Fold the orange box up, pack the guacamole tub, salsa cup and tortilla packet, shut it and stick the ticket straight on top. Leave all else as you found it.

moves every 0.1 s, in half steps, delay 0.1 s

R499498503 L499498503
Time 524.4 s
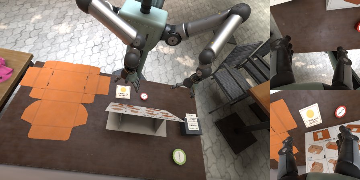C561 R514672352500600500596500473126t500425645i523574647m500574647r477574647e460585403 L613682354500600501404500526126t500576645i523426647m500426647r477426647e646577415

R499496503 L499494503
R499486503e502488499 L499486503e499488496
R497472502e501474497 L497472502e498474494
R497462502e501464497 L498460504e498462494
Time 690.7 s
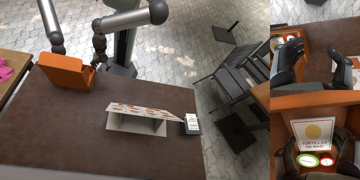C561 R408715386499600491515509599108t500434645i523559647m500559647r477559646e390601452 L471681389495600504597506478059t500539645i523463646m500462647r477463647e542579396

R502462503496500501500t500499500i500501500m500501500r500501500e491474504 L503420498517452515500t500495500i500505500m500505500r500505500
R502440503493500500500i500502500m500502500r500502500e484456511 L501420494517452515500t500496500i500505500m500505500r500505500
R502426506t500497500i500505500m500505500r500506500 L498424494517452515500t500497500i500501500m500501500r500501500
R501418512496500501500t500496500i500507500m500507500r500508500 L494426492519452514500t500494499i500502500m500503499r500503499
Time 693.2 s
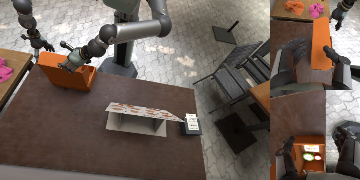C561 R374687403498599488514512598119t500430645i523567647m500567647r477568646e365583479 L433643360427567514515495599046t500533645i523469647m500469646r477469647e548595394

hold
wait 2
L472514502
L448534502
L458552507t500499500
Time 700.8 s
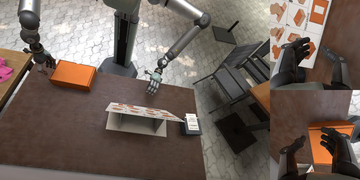C561 R389684375498599490515511598038t500467645i523523647m500523647r477521646e388587454 L562699355466546418489585552029t500524645i523478646m500478647r477477646e625607444

Rt500506500i500495500m500495500r500496500 L598484483489488491500
Rt500506500i500495500m500495500r500496500 L598482483489488491500
Rt500506499i500495500m500495500r500496500 L596480485489488491500
Rt500506500i500495500m500495500r500496500 L597478486489488491500
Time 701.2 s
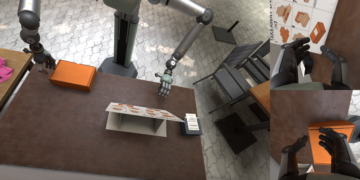C561 R389684375498599490515511598026t500474645i523518647m500517647r477516646e388587454 L584695351476541412491589544029t500524645i523478646m500478647r477477646e627602448

Rt500506500i500495500m500495500r500496500 L597478486488488489500
Rt500505500i500495500m500495500r500496500 L600476487488488489500
Rt500505500i500495500m500495500r500496500e504504495 L597474486488488489500e505498514
Rt500505500m500497500 L596472487488488489500
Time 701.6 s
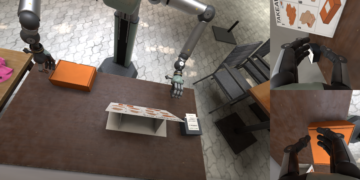C561 R389684375498599490515511598014t500480645i523512647m500512647r477512646e388587454 L606690347487535407495593536029t500524645i523478646m500478647r477477646e628600450

Rt500505500 L599468488488488489500
Rt500505500 L602472493489488488500
Rt500505500 L589474492490490490500
Rt500502499m500499499 L554482497494494492500
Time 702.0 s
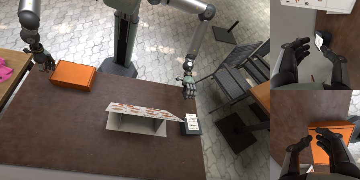C561 R389684375498599490515511598007t500485645i523510647m500510647r477510646e388587454 L628684344497527404500596527029t500524645i523478646m500478647r477477646e629600452

Rt500504498i500498499m500497499r500497499 L516490501
Rt500501500i500500499m500499500r500501500
Rt500503499i500499499m500499500r500499500 L497498502
Rt500506498i500497499m500498499r500498499
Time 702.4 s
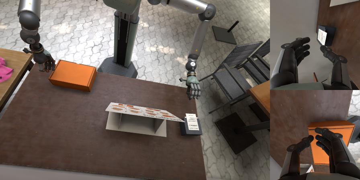C561 R389684375498599490515511598003t500488644i523509646m500509646r477510646e388587454 L630683344498527404501596527029t500524645i523478646m500478647r477477646e629599452

Rt500508497i500496499m500496499r500496499
R498498504m500497499
R496498505t500497502i500503501m500503501r500502501 L497496502
hold
